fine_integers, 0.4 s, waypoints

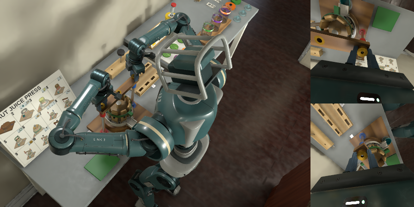R 362 -83 287, 1 0 -100, -93 37 -1, 29. L 363 153 286, 1 0 -100, -1 100 0, 28. Base. Camera -175 659 1395, 26 -50 -82, -80 -59 11
36190,-8298,28743,-17609,25954,-85,2908,36281,15336,28606,-141,31270,3,2783,0,0,0

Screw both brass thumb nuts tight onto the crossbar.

36163,-8260,28695,-17550,26006,-77,1891,36305,15368,28504,1768,31221,-10,1804,-11,3,1
